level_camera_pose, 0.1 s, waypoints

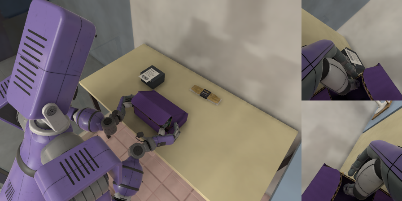R 91 779 489, 36 10 93, 93 3 -36, 19, tips 15 29 124, 18 63 125, 2 63 125, -14 66 122. L -80 779 652, 91 9 41, 41 -3 -91, 0, tips 16 -37 124, 21 -52 125, 4 -52 125, -12 -50 121. Base. Camera 893, -1 77 63, 100 2 0
R523695372536510593593503464019t500500500i500500500m500500500r500500500 L480695413591509541541497409000t500500500i500500500m500500500r500500500 B500500500

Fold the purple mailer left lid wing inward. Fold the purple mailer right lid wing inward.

R520694365533517593594493468021i503501500m502501500r502499499 L480695413591510541541497409001t501490497i500501500m501505497r500502499 B499500500
